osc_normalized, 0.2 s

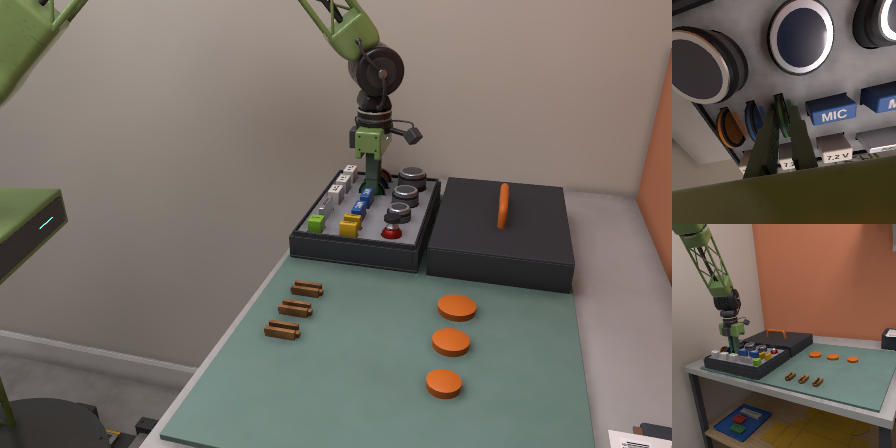R 837 189 875, 0 0 -100, -21 -98 0, 15. Base. Camera 834 -883 1332, -6 90 -44, 100 6 -1

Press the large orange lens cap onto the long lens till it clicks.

[0.008, -0.018, 0.178, 0.000, 0.000, 0.000, 0.71, 0.000, 0.000, 0.000]
